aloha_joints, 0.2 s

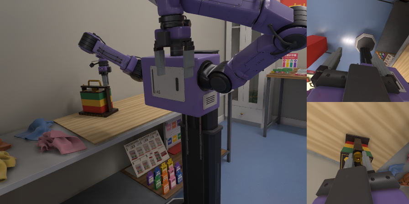R joints 129 26 -105 108 85 -90 120, 45 -649 233, 0 0 -100, 75 66 0, 27. L joints 159 59 62 114 4 -135 104, 350 239 410, 0 0 -100, 0 -100 0, 94. Torso joints 732. Base. Camera 831 660 510, -65 -70 -28, -72 69 -8
[2.777, 1.024, 1.076, 1.997, 0.075, -2.363, 1.816, 1.00, 2.253, 0.452, -1.824, 1.893, 1.476, -1.577, 2.103, 0.29, 0.732, 0.000, 0.000, 0.000]

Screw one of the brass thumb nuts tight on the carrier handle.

[2.776, 1.025, 1.075, 1.998, 0.074, -2.362, 1.815, 1.00, 2.240, 0.455, -1.827, 1.892, 1.493, -1.591, 2.686, 0.00, 0.732, 0.000, 0.000, 0.000]
